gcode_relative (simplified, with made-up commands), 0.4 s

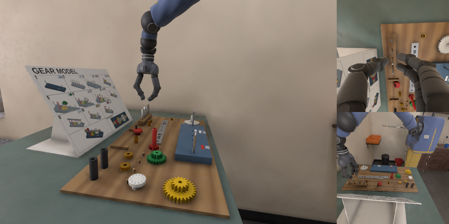R 682 -876 141, 0 0 -100, -98 18 0, 20, tips 0 -22 176, 15 20 178, -15 20 178. Base. Camera 543 -32 272, 3 -97 -24, -100 -4 6

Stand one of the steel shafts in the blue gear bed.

G91 G1 X1.8 Y-1.7 Z-34.6 A0.2 B-0.6 C0.0 S20.2
